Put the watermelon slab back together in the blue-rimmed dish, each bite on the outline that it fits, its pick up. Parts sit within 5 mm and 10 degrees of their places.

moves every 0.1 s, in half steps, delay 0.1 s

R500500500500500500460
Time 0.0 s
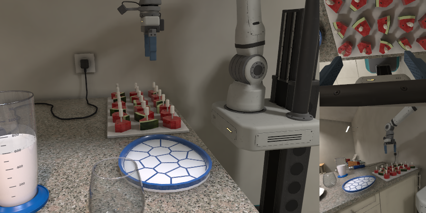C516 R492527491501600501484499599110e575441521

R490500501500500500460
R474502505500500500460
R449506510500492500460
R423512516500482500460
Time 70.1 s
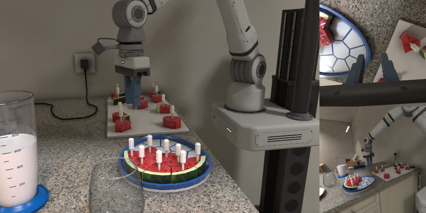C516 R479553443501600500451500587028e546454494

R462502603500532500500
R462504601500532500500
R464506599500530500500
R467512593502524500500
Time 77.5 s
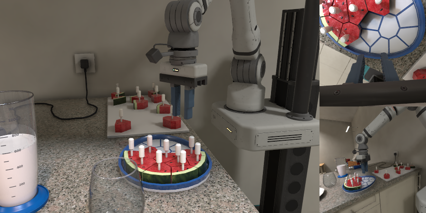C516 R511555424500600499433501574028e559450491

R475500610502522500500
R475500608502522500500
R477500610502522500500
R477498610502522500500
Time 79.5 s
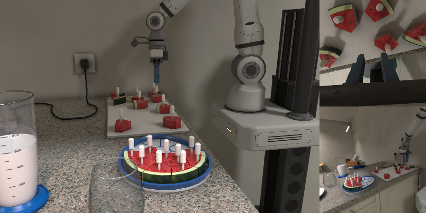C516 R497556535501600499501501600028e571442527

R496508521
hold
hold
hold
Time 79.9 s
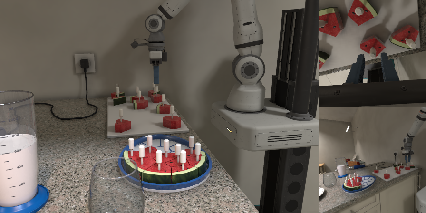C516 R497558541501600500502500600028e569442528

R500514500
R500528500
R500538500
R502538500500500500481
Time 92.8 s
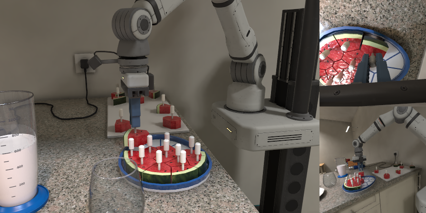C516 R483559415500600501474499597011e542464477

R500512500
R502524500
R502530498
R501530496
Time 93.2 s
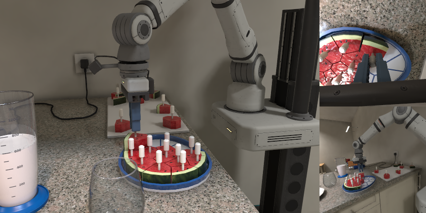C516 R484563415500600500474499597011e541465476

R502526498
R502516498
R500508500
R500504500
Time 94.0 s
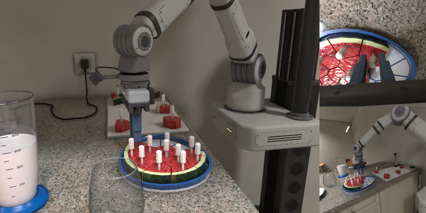C516 R484567414500600501474499597022e540467475

hold
hold
R500466502
R499436510
R489434544500504500500
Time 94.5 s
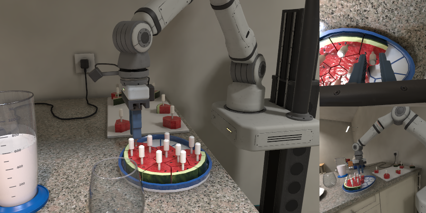C516 R484561415500600500474499597022e542464477

R482458583500510500506
R475478606500516500500
R476490614500520500500
R476498614502522500500
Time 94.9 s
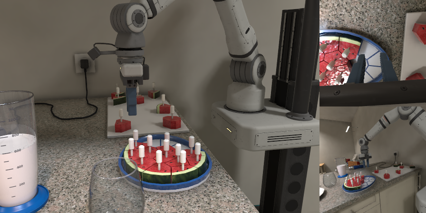C516 R479555435500600500484500599028e544457489

R474500614502524500500
R474500614500524500500
R476500614500524500500
R476500614500524500500
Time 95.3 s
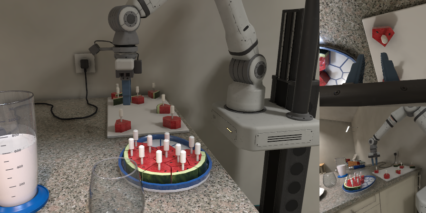C516 R475555456500600500499500600028e544453498

R474498612502524500500
R474500612502524500500
R474500614502524500500
R476500614500524500500
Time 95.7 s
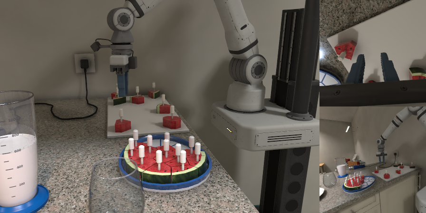C516 R469555479500600500517500599028e545451508

R474498614500524500500
R474498614502524500500
R474500614502524500500
R476502612500524500500
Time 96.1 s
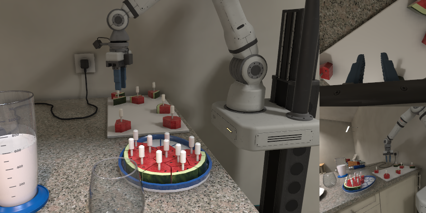C516 R464555503501600500534500594028e544450516

R476504612500522500500
R475506608502518500500
R478508597502514500500
R485512570
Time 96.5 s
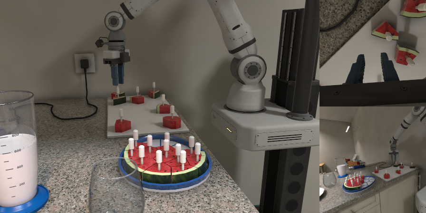C516 R459556529501600499548500587028e539452526

R489512544
R496508521
hold
hold
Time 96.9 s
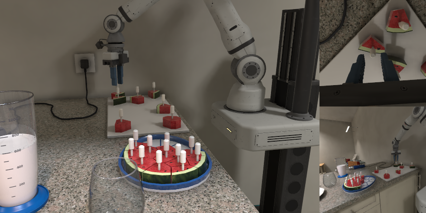C516 R458558535501600500549500587028e537453528

hold
R500514500
R500528500
R500538500500502500500
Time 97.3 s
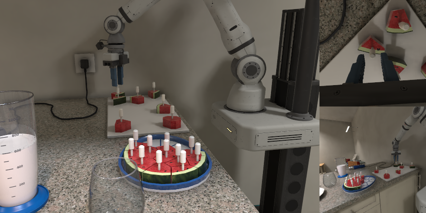C516 R458561535501600500549500587028e536453528

R500538498500502502481
R500528500
R500512500
R500502500
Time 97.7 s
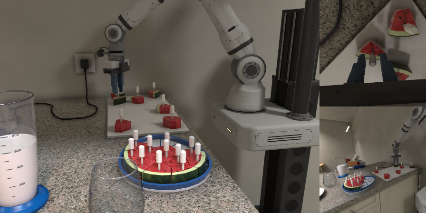C516 R457567535500600500550500587016e534455529

hold
R500500500
hold
R500500500500500500497
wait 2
R502480500
R503458496500498500500
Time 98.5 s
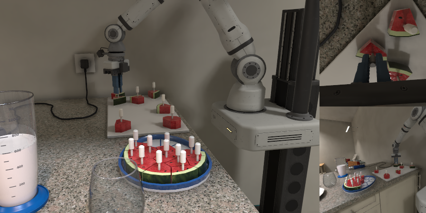C516 R458566535500600500550500587011e534454528

R511432478500494500500
R523420455500488500500
R536428429500482500500
R546448414500478500500
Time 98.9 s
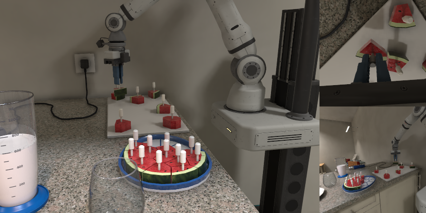C516 R461552528500600500545500590011e544449525

R551470403500474498500
R554484399500474498500
R556496398500472500500
R554498399498472500500
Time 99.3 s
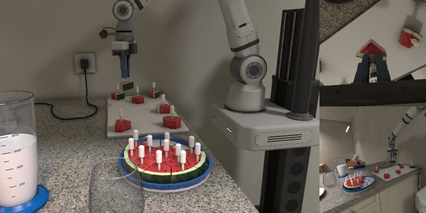C516 R471547508500600501527499596011e554446519

R554500397498472498500
R552500397500474498500
R554500397500474500500
R554500397498472500500
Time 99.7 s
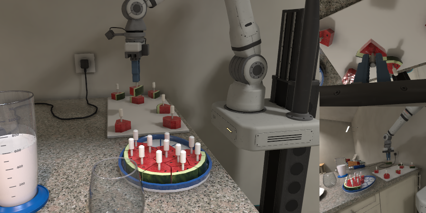C516 R482547486501600501508499600011e560444514

R554500397498472500500
R554500397498472498500
R554500397500472498500
R554500397500472500500
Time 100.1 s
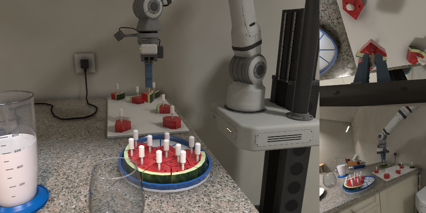C516 R494546465501600501487499599011e562445509

R552500395498474500500
R554502397498474500500
R554504397498472498500
R554506397500472498500
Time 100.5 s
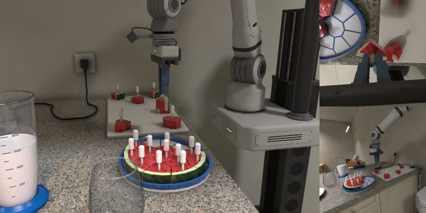C516 R505547443500600501468499595011e563446501

R552512397500474500500
R550518399498476500500
R547532410498480500500
R539544425498486498500
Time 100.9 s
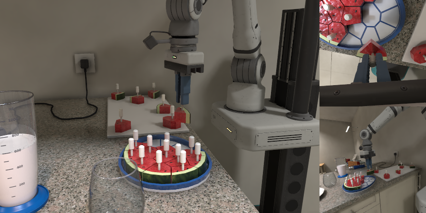C516 R514549424500600501453499588011e562449492

R524546451500492498500
R511536476
R503520494
hold
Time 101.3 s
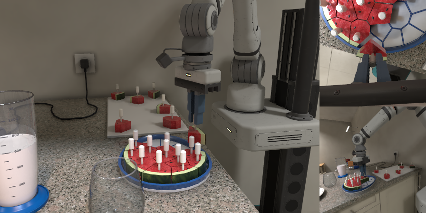C516 R520558413500600501446499584011e561453482

hold
hold
R500506502
R500514500
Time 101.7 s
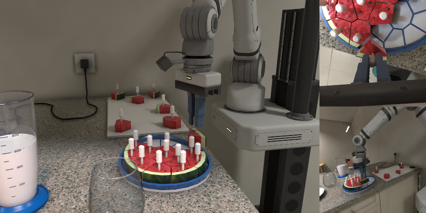C516 R520559413500600501447499585011e561454482

R500524500
R498530498
R498530498
R498524498
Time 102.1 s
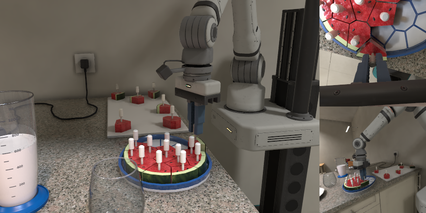C516 R520565413501600501447499585011e559455480

R498516498
R498510500
R500504500
R502500500500500500511
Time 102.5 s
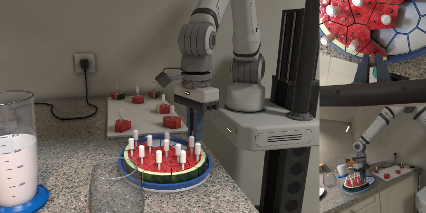C516 R519567413500600501447500585011e558456479

hold
R500500500
hold
hold
hold
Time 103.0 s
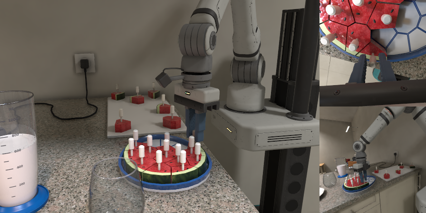C516 R520567413501600501447499585022e558456478

R500468500
R497440504500502500500
R473436526498510502500
R448454549500518500506
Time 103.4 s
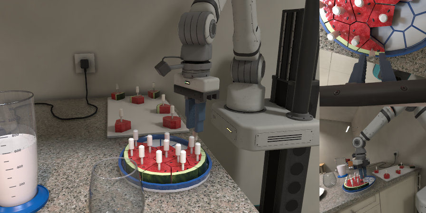C516 R518558415500600500449500586022e560453483

R427476565500528500500
R422492570500534500500
R420500572500538500500
R420500572500540500500
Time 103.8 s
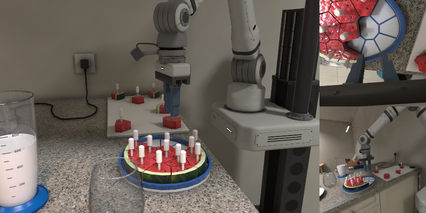C516 R502555429501600500470500595028e555452490

R421500574502540500500
R421500574502538500500
R420502572500538502500
R420504572500538502500
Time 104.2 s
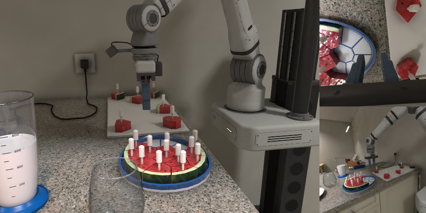C516 R485555444501600500499500600028e549452495

R424506570500534500500
R431508563500526500500
R447510547500514502500
R469512528502506502500
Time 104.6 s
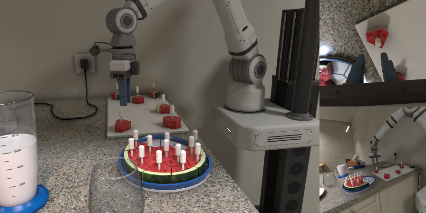C516 R471557457501600500518500598028e542454499

R485508512
hold
hold
R502500500
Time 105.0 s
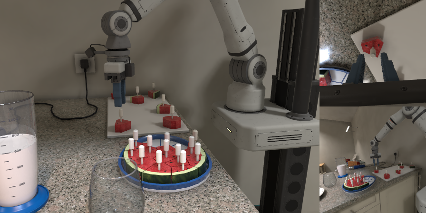C516 R469558459500600501518499598028e540455499

R502502500
R500514500
R500528500
R500538500
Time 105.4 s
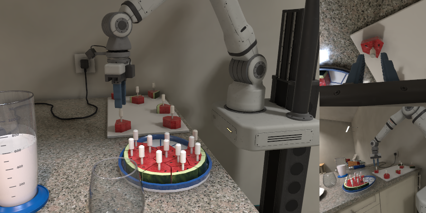C516 R469561459500600501518499598028e539456498

R500538500500500500481
R502526500
R500512500
R500504500
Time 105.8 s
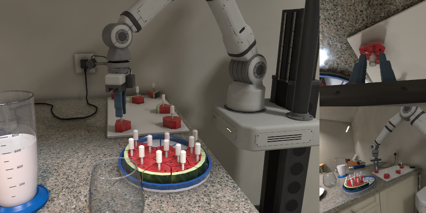C516 R469567459500600501518499598012e537457497

hold
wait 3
R500482500
R504462498500498500500
R516434486500492500500
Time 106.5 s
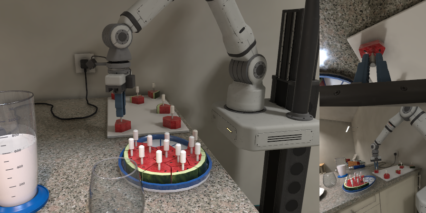C516 R469564459501600501518499598011e539456498

R531418470500486500500
R548426450500480500500
R562446434500476500500
R571468423500472500500
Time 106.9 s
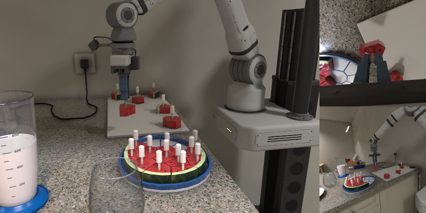C516 R477550451500600501507499600011e548452498

R577484418500472500500
R579496418500472500500
R577504418500474500500
R577512420500474500500
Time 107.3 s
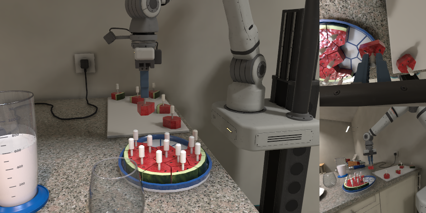C516 R493547434499600501487499599011e554451492

R575520422500474500500
R566534429498476498500
R553544443498482498500
R532544466
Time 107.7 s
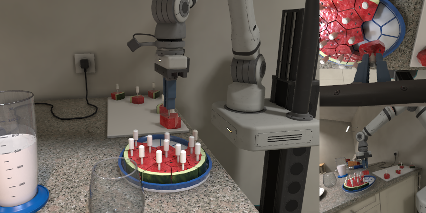C516 R507552418500600501469499595011e557454485

R514534484500498500500
R503520496
hold
hold
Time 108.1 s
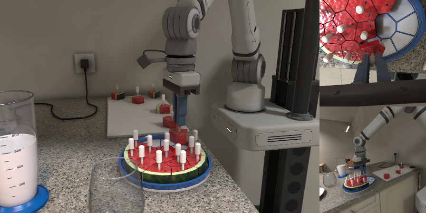C516 R510559415500600501467499594011e556455482

hold
R500506502
R500514502
R502524500
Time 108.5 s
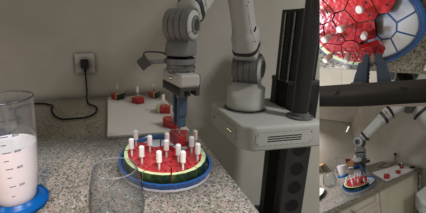C516 R510559415500600501467499595011e556455482

R501530496
R501530496
R500524496
R500516498
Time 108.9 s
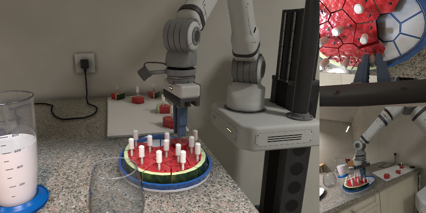C516 R511566414500600501467499595011e555457479

R500510500
hold
R500500500500500500511
hold
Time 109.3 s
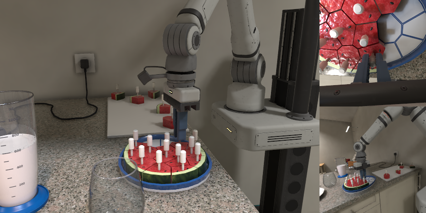C516 R511567414500600501467499595013e554458478

hold
R500500500
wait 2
R500472500
R501444506
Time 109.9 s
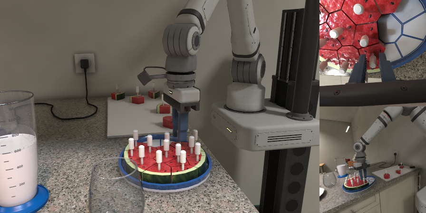C516 R511567414500600501467499594022e555457479

R500432534500508500500
R498442567500516500506
R497462589500526500500
R496480599500532500500
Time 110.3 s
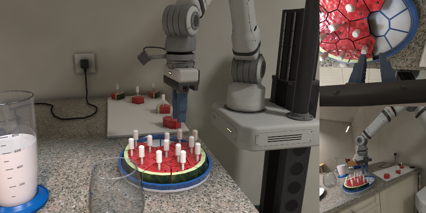C516 R510554423499600501475499597027e560450491

R496490601500536498500
R496494601500536498500
R497500603500536500500
R496504601502536500500
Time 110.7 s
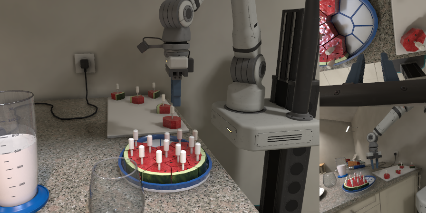C516 R510552445500600500500500600028e565445504

R495512593502530500500
R496518581500524500500
R497522555500514500500
R499522528
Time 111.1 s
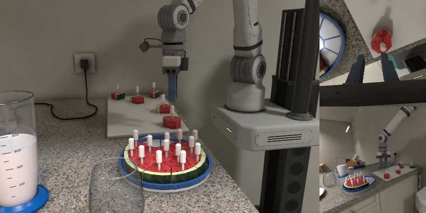C516 R509555463501600500521500598028e568443511

R499516510
hold
hold
hold
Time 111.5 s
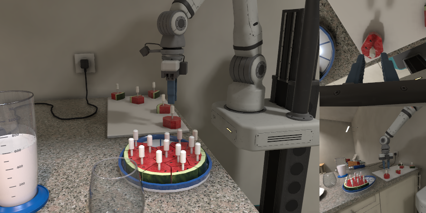C516 R509558466501600500521500598028e567443511

hold
hold
R500514500
R500528500
